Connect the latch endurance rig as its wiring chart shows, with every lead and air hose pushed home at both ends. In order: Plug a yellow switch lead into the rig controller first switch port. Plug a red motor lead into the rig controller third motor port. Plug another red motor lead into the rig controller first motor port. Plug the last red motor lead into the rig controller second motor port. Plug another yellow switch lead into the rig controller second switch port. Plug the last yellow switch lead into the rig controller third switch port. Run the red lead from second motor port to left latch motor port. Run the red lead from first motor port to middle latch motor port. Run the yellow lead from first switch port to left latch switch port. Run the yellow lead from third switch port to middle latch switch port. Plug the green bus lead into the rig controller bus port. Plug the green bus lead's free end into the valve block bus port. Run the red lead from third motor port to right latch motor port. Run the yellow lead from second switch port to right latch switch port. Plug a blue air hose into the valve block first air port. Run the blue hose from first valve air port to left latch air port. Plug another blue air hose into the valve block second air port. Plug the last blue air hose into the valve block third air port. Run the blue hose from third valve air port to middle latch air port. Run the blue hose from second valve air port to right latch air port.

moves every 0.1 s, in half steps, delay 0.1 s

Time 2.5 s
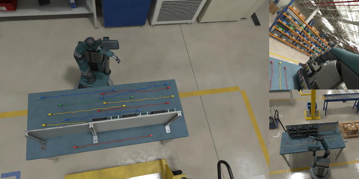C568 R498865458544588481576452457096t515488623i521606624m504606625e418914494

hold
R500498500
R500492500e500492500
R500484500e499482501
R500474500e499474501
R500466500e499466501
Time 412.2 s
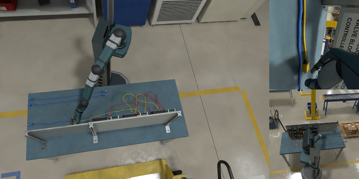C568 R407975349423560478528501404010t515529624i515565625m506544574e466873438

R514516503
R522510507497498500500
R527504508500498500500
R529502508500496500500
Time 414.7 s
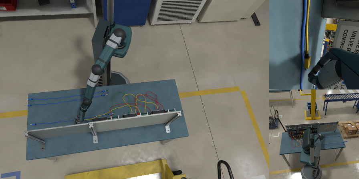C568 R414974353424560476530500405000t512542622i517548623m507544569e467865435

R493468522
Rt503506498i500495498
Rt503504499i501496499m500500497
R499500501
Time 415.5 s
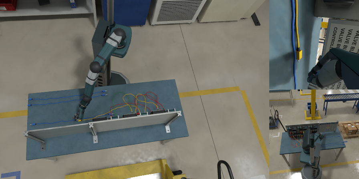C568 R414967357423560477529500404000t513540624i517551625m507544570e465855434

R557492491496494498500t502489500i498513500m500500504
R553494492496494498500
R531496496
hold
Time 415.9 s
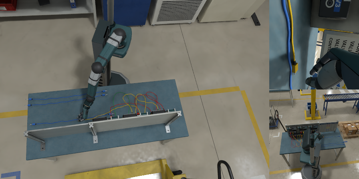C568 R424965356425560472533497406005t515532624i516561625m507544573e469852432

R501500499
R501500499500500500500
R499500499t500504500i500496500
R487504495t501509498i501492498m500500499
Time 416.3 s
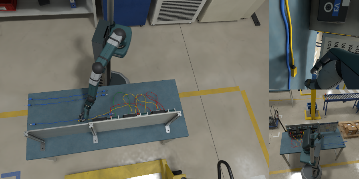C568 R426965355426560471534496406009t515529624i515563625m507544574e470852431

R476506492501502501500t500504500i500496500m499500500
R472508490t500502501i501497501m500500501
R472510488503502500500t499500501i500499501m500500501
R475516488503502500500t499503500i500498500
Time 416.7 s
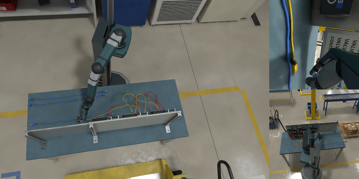C568 R421967354425560473532497405001t515534624i516558626m506544574e468855432

R476520489501502501500t500506498i501493498m500500499
R479524492501502501500t500502500i500499500m499500500
R479524492t501505498i501494498m500500499
R483524494t501510497i501490496m500500497
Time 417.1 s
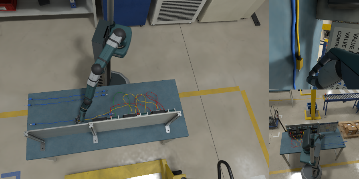C568 R416971351424560475531499405000t515538624i516554625m506544574e467862434

R487526495501500501500t500501500i500499500m501500500
R493528501m500500499
R498524510500502500500t500497501i499504501m500500502
R498514524t500498501
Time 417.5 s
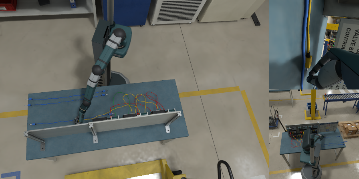C568 R413977351424560476530500405000t515539624i516553625m506544573e467870436

R496504534500504500500
R497496535
R502490531500502500500t500499500i500501500
R515476513500500500500
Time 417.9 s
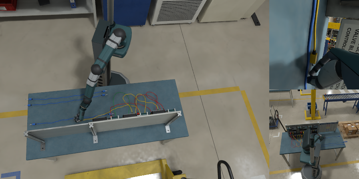C568 R413977358423560477528500404000t515538624i516556625m506544574e466868436

R530468497500496500500t500496500i499505500
R539470489500494500500
R540478488500492500500t500494500i499506500
R542482486500492500500t500495500i499505500
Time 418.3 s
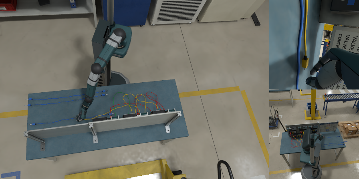C568 R419972357424560474532499405003t515534624i516560625m506544574e467860434

R537484487500494500500
R526490493500496500500i500502500
hold
hold
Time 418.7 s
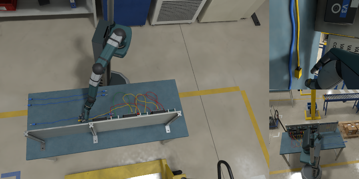C568 R426969355425560472535500406008t515530624i515564625m506544574e470856431

hold
hold
R500522500501500499500
R499542501
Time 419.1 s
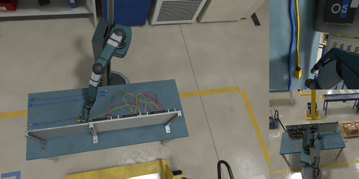C568 R426969355425560472535500406009t515530624i515564625m506544574e470856431

R500544503
R501534501
R501518501
hold
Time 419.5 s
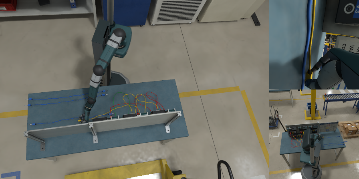C568 R426978355425561472535500406009t515530624i515564625m506544574e470864433

hold
R501500499t500505500i500496500
hold
R500500500t500505500i500496500
Rt500505500i500496500
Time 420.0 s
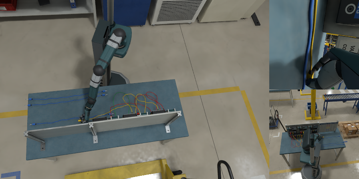C568 R426978355425560472535500406004t515533624i515561625m506544574e470865433

Rt501509497i501491497m500500499
Rt502519492i503481492m500500497
Rt503527487i505474487
Ri505476488m500500497
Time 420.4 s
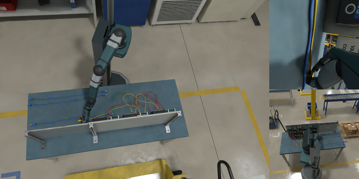C568 R426978355425560472535500406001t515535624i516559625m506544573e470865433

R500496500i505475489m500500497
R500480506t504526489m500500497
R498460513500500500500m500500497
R496448520500502500500
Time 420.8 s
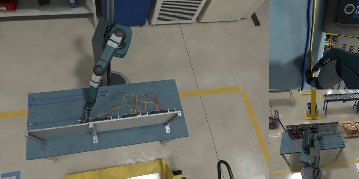C568 R426977356425560472535500406000t514536623i516559625m507544569e470863432

R495448521i505475488m500500497
R497466514
R497488506t505526489m500500497
hold
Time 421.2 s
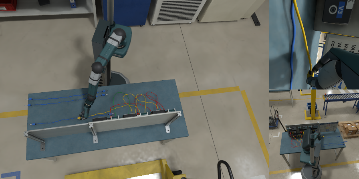C568 R425967359425560473534500406000t514536624i516558625m507544566e469851432

Rm500501497
R499500501500500500500
hold
hold
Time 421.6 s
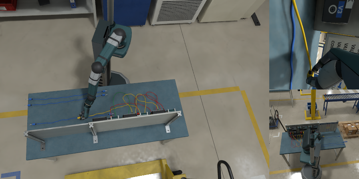C568 R425967359425560473534500406001t515536624i516558625m507545563e469851432

R497500500
hold
hold
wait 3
R515474508508492509500t505530487i506472486
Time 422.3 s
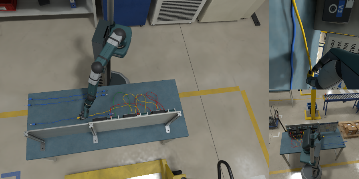C568 R425967359425560473534500406001t515536624i516558625m507545563e468851432

R529448517518482519500t505532485i506470484
R539428521522476526500t506533484i507469483
R540424526523472528500
R541420527524470529500
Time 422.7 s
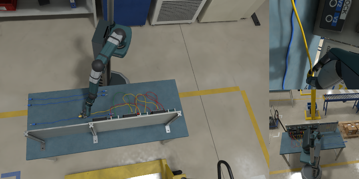C568 R430958362421554470543514411001t515536624i516558625m507545563e470840431

R541420527524470529500
R543420532524470529500
R542420537523470528500
R545428549522472526500
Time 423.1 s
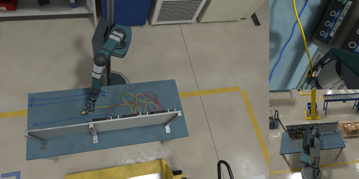C568 R439940367419543461556538426001t515536624i516558625m507545563e476820433

R549436559520472525500
R551442567517474522500
R548444570516476520500
R543452564513478518500
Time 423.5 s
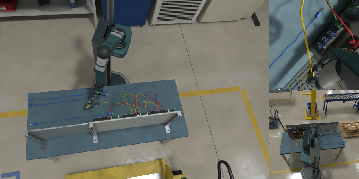C568 R450926378421535450560558445001t515536624i516558625m507545563e482803439

R535462552511482515500
R520478531507488510500
hold
hold
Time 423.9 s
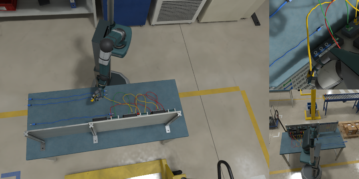C568 R458918389425531442560568458001t515536624i516558625m507545563e486793445

hold
hold
B501500500
B509500500
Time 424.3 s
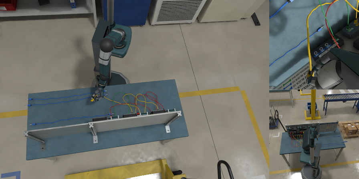C568 R457918389425530442560568458001t515536624i516558625m507545563e486793445

B524500500
B540500498
R510498499 B548500496
B547499496
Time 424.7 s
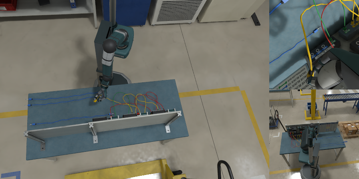C568 R466918387425531441560568459001t515536624i516558625m507545563e495793443

B538499497
B523499499
hold
hold
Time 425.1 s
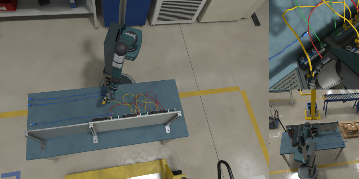C568 R482918383424530442560569458001t515536624i516558625m507545563e510793440

hold
hold
hold
hold
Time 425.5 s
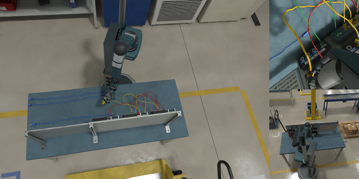C568 R482918383425531442560568458001t515536624i516558625m507545563e510793440

hold
hold
hold
hold
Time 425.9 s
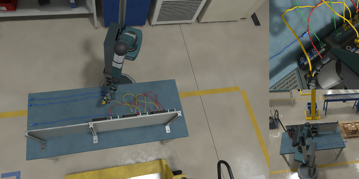C568 R482918383425531442560568458001t515536624i516558625m507545563e511793440

B500500500
R500504497504492507500
R500510492513480520500
R501514486520468528500
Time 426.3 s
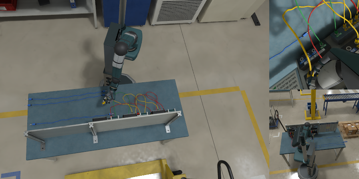C568 R482918383425530440559570460001t515536624i516558625m507545563e511793439

R499516484523464531500
R499518484524462532500
R499516484523462531500
R501518475521462529500
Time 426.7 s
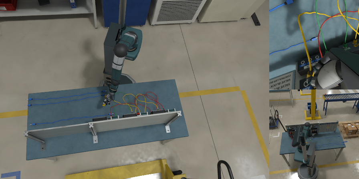C568 R482921379436525427549586487001t515536624i516558625m507545563e510795437

R503524462520462528500
R505530449516468520500
R508530441508480512500
R508528438503490503500
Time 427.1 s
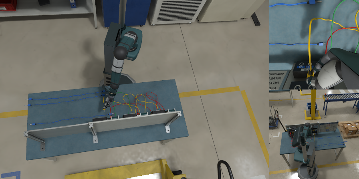C568 R484926371452525416531594511001t515536624i516558625m507545563e510800434

R510524440500494500500
R509518454500496500500
R507510478
Rt505534483i507468483
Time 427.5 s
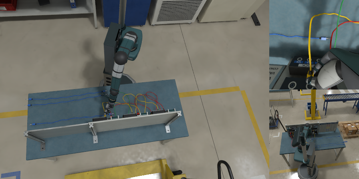C568 R485932359457526413529595514001t515536624i516558625m507545563e511808429

hold
hold
hold
hold
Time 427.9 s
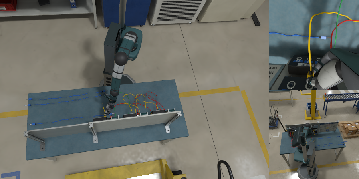C568 R486932359457526413529595514001t514536624i516558625m507545563e511808429

hold
R501500499
hold
hold
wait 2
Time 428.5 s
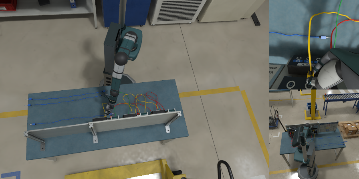C568 R486932358457526413529595514001t514536624i516558625m507545563e512808429

R499498490499502499500
R499498482500502497500
R499498479
R501498483
R502500490
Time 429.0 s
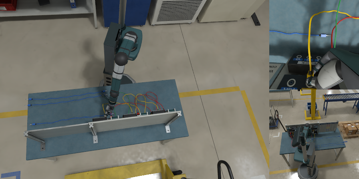C568 R486932356457526414530594513001t514536624i516558625m507545563e512809428

R502500493
hold
hold
hold
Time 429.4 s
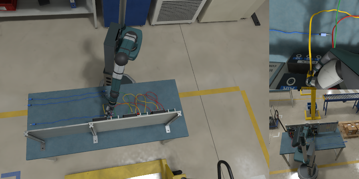C568 R486932355457526414530594514001t515536624i516558625m507545563e512809428

R499498487504498502500
R499496482510494502500
R501494475510494502500
R503496470506496500500
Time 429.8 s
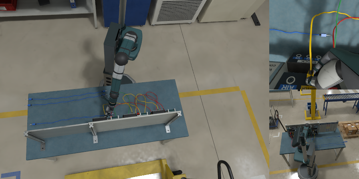C568 R486932354459530414529594519001t516536624i516558625m507545563e512809428

R501496472
R500496476500500500500
R499498482
hold
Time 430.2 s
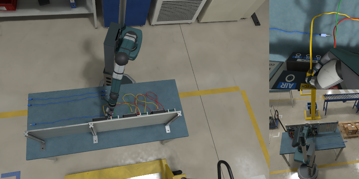C568 R487931352460532414529593521000t518537624i516559625m507545563e513809428

hold
R499498490
R499498499500500500500t502533484
R499498499t501524490i505476489m500500502
